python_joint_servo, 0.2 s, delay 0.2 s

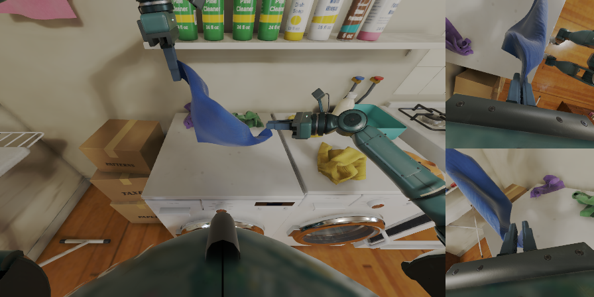R joints 35 52 -30 102 108 -49 -35, 528 -165 1053, 42 85 -33, 85 -49 -19, 11. L joints 125 22 -107 68 124 -97 -41, 518 120 1218, 0 -8 -100, -100 -8 1, 2. Torso joints 424. Base. Head 0 45. Camera 111 0 1355, 71 0 -71, 0 -100 0
right.servo_j([0.614, 0.910, -0.528, 1.782, 1.878, -0.853, -0.618])
right.gripper.move(0.011)
left.servo_j([2.179, 0.386, -1.859, 1.185, 2.168, -1.690, -0.718])
left.gripper.move(0.002)
torso.move(0.424)
base.move(0.000, 0.000, 0.000)
head.move(0.000, 0.784)

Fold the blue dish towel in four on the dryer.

right.servo_j([0.593, 0.916, -0.521, 1.788, 1.875, -0.838, -0.636])
right.gripper.move(0.050)
left.servo_j([2.192, 0.351, -1.858, 1.141, 2.179, -1.712, -0.661])
left.gripper.move(0.000)
